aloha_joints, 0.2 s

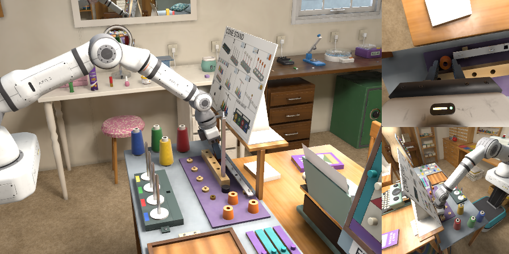R joints -1 64 66 -5 35 13, 806 9 38, 27 -4 -96, -14 -99 0, 33. Torso joints 504. Camera 355 -1150 671, 26 88 -39, 95 -30 -3
[-0.025, 1.109, 1.148, -0.079, 0.610, 0.225, 0.30, 0.504]

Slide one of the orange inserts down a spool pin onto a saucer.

[-0.025, 1.109, 1.149, -0.079, 0.609, 0.225, 0.22, 0.504]
